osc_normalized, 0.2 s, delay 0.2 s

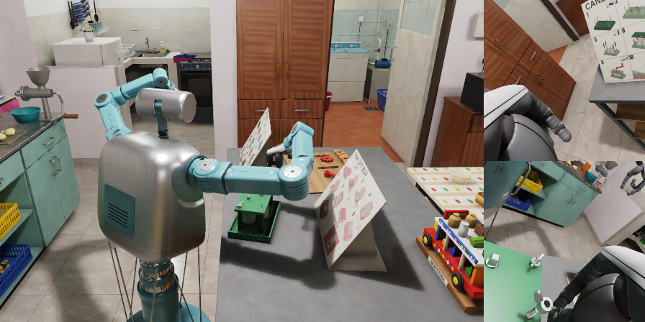R 410 -297 172, -3 4 -100, 8 100 3, 0, tips 15 40 124, 16 55 125, 7 44 63. L 498 327 283, 0 0 -100, -100 1 0, 15, tips 15 -25 124, 15 -68 125, 6 -44 74. Base. Camera -773 -1082 854, 71 57 -41, 63 -78 -1

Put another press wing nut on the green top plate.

[0.003, 0.009, -0.027, 0.000, 0.000, 0.000, 1.00, 0.006, 0.000, 0.000, 0.000, 0.000, 0.000, 0.000, 0.007, -0.005, 0.000, 0.000, 0.000, 0.000, 0.000, 0.000, 0.68, 0.000, 0.000, 0.000, 0.000, 0.000, 0.000, 0.000, 0.000, 0.000, 0.000, 0.000, 0.000]
